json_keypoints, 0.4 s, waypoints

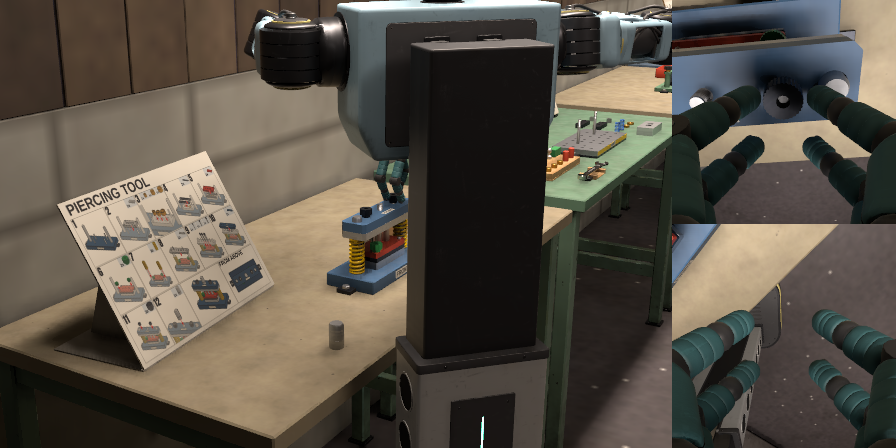R 363 -241 298, 0 0 -100, -1 -100 0, 34, tips 19 -25 131, 19 25 131, -19 25 131, -19 -25 131. L 426 -63 162, -1 1 -100, 61 -80 -1, 27, tips 19 21 131, 19 -22 131, -19 -21 131, -19 21 131. Base. Camera -1292 521 665, 92 -24 -30, -25 -97 -1
{"right": {"points": [363.3, -241.0, 418.3, 363.3, -214.3, 298.3, 362.9, -268.2, 298.4], "thumb": [18.6, -25.4, 131.0], "index": [18.6, 24.7, 131.1], "middle": [-18.6, 24.8, 131.0], "ring": [-18.6, -24.6, 130.7]}, "left": {"points": [426.4, -63.8, 281.7, 440.0, -81.7, 161.5, 411.6, -44.4, 161.9], "thumb": [19.0, 21.3, 131.3], "index": [18.6, -21.7, 130.9], "middle": [-18.6, -21.1, 130.6], "ring": [-18.6, 20.8, 130.6]}, "base": [0.0, 0.0, 0.000]}

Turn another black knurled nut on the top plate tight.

{"right": {"points": [363.3, -240.8, 418.3, 363.2, -214.1, 298.2, 362.9, -268.2, 298.4], "thumb": [18.5, -25.5, 131.0], "index": [18.6, 24.4, 131.0], "middle": [-18.6, 24.9, 130.9], "ring": [-18.6, -24.8, 130.7]}, "left": {"points": [440.5, -72.0, 278.2, 460.2, -70.4, 158.2, 420.4, -71.8, 158.3], "thumb": [19.0, 16.3, 130.3], "index": [18.6, -16.7, 130.9], "middle": [-18.6, -17.1, 130.6], "ring": [-18.6, 16.8, 130.6]}}
